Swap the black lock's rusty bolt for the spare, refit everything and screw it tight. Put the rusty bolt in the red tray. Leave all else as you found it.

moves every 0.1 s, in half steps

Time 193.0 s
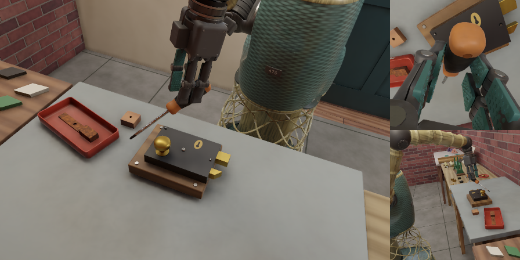C545 R503585364484598493541500409032e478503481

R599532428478444533500e567478445
R598540430477444527500e556490450
R594548431476444522500e545498452
R588560434476442518500e533506451
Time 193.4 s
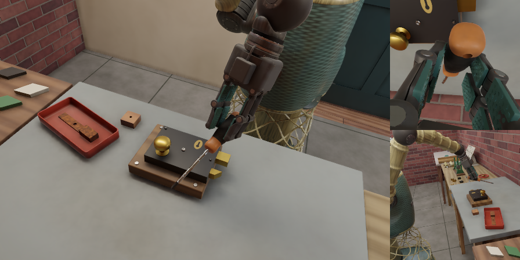C545 R524594349471590468574501433032e491501469

R586570438478442514500e524512449
R581580441478444510500e516522447
R574590448480444506500e510530444
R560596460483450504500e502534447
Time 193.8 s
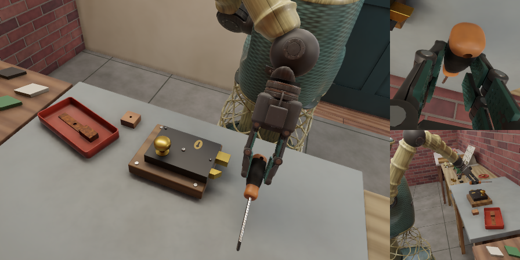C545 R542610336482581445595501469032e496505457

R544592469485458502500e496538448
R527570483490472499500
R510540496
R499514503
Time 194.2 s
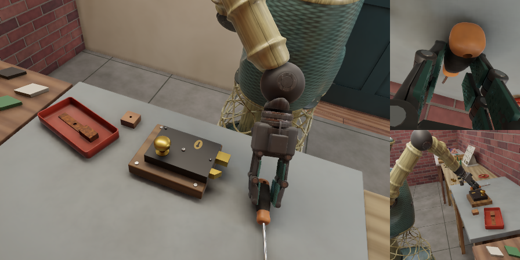C545 R548625332494577437599500490032e495511449

hold
hold
hold
hold
R498500501
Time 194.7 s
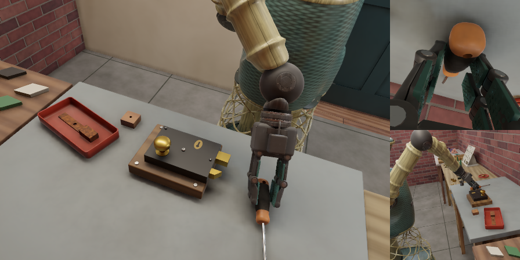C545 R548626332494577437599500490032e495511449

R498500501498500501500
hold
hold
hold
R500500500
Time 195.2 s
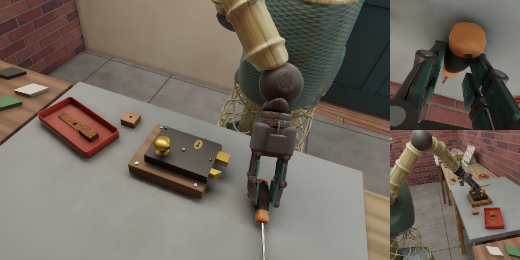C545 R548626332493577436599500490032e495511449

R500504500
R500508500
R500510500
R500508500
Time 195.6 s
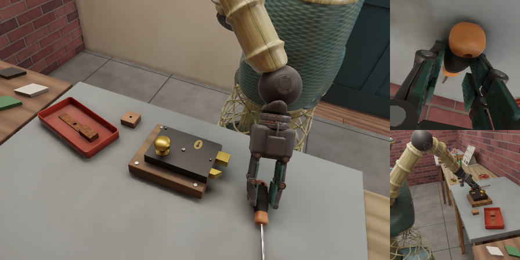C545 R548627332493577436599500490032e495512448

R500500500
hold
hold
hold
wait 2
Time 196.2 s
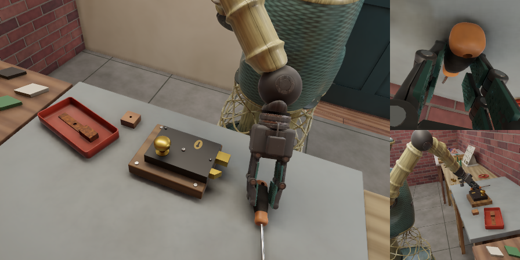C545 R548627332493577436599500490032e495512448

R500500500500500500531
hold
hold
hold
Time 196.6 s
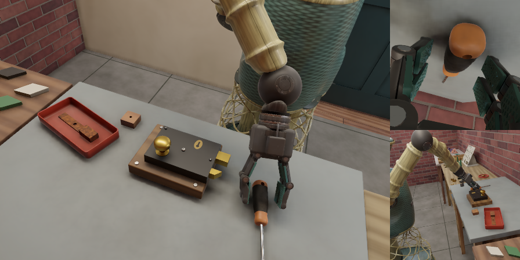C545 R548627332493577436599500490064e495512448

hold
hold
R502472499
R502442503
R502416522e492466555
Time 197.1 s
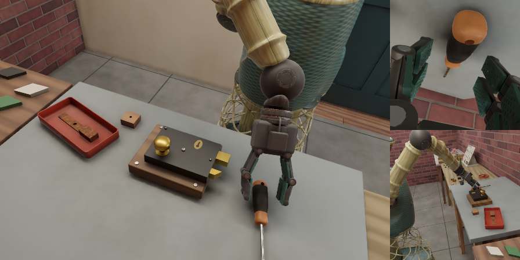C545 R548623332493577436599500490064e495509451

R501408542e483464570
R499406558e481460581
R501410565e479462587
R503426560e481472574
